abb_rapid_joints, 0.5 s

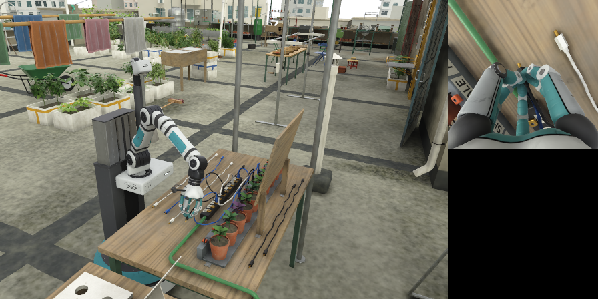R joints 21 24 91 -23 59 -100, 582 -296 60, -1 -36 -93, 1 93 -36, 6, tips 0 -6 138, 9 -4 145, 12 5 142, -10 11 141, -10 -3 145. Torso joints 480. Base. Camera 1269 -1428 983, -38 83 -40, 91 42 3
MoveAbsJ [21.5,24.0,91.3,-23.4,59.1,-99.9], vmax, fine, tool0;
g_MoveTo 6.1;
Set_thumb [0.0,-5.5,137.6];
Set_index [9.4,-4.2,144.6];
Set_middle [11.6,4.9,141.8];
Set_ring [-10.0,11.2,141.2];
Set_little [-9.5,-2.8,145.2];
Set_torso [480.2];
Set_base [0.0,0.0,0.0];

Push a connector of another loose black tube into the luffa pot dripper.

MoveAbsJ [23.6,19.8,85.3,-12.0,65.1,-89.5], vmax, fine, tool0;
g_MoveTo 27.9;
Set_thumb [0.0,13.7,120.9];
Set_index [-32.9,10.8,94.1];
Set_middle [-16.5,-23.3,100.0];
Set_ring [13.9,-19.7,104.5];
Set_little [34.0,11.2,92.5];
Set_base [0.2,-0.1,0.0];
